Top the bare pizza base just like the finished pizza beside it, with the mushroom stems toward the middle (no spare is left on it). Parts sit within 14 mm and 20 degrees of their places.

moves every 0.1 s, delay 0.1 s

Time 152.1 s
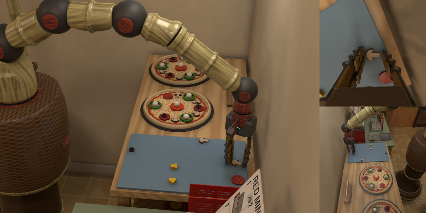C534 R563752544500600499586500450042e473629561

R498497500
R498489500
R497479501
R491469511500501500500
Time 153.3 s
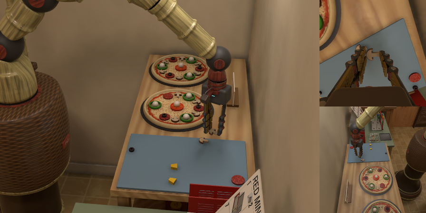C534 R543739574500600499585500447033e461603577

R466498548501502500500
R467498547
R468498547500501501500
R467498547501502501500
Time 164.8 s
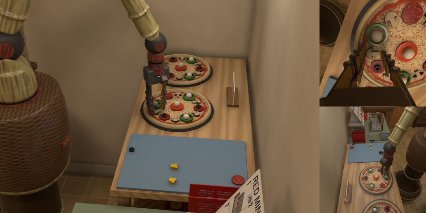C534 R494748622500600500591500542040e441590604

R486475466500506500500
R483484457500508500500
R481493452500510500500
R480498450500511500500
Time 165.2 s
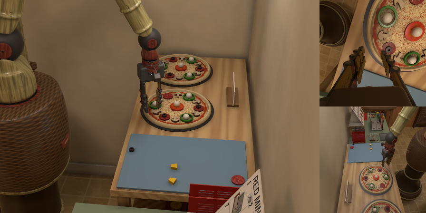C534 R488739607501600500595499533040e434581596

R480499450499511501500
R480499451499510501500
R480499451499510500500
R479500450499510500500
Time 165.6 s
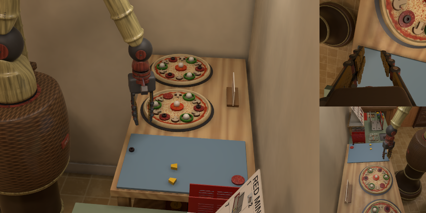C534 R481739589500600500598500519040e431578585

R480504451499510500500
R481512454499510500500
R485518463499510500500
R491522477499509500500
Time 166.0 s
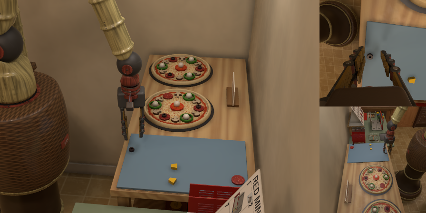C534 R472743567500600501600500503040e429577573

R495519490499507500500
R498510497
R499501499499501500500
hold
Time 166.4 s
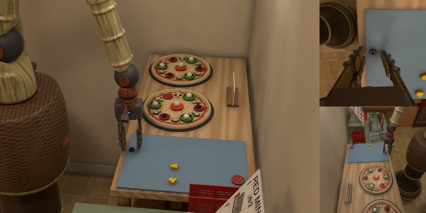C534 R471749563500600500600500495040e433582569

hold
R499505500500500500490
R500511501
R499509501
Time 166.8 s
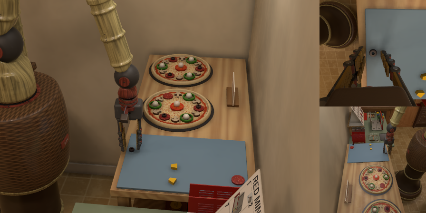C534 R471751563500600500600500494040e433583569

R499502500
hold
hold
hold
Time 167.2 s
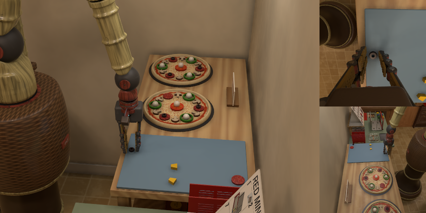C534 R471753564500600500600500495029e435585569

hold
R499499499500500500489
hold
hold
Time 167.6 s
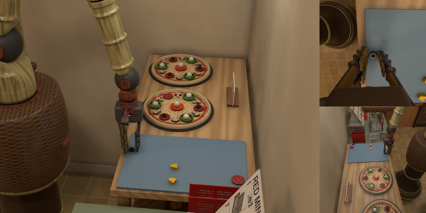C534 R471753564500600500600500495026e435585569

hold
R499497500
R499489500
R500479502
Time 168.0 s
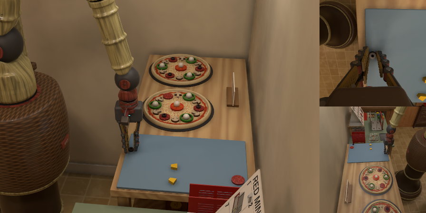C534 R471752564500600499600500495019e435585569

R504470512500503500500
R509468526500506500500
R515476540501508500500
R518488549501510500500
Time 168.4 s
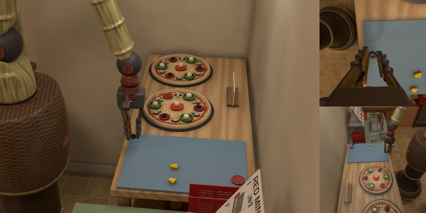C534 R474741571500600499599500489019e429578574

R520495553501511500500
R521498554501511500500
R519499553501512500500
R520499553501512500500e516509529
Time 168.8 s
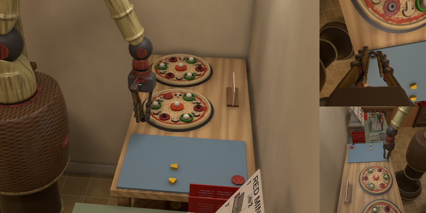C534 R482739593500600499596500473019e431578586

R520498553502512500500e516510529
R520499554502511500500
R519500553501511500500
R520499553501511499500
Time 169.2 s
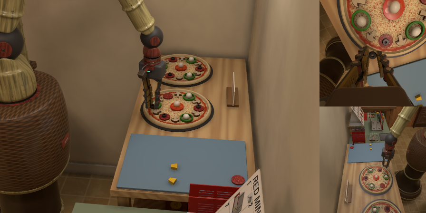C534 R491739615499600499591500458019e435581598

R520499554502512499500
R520499553502512499500
R519503551501511500500
R518507548501511500500
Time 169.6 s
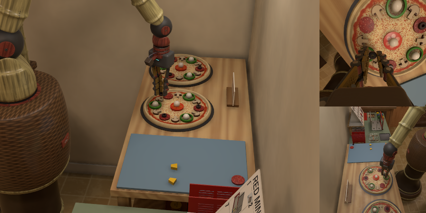C534 R499739635500600499583500445019e439587610

R513514536501510500500
R508516522501509499500
R502511508
hold
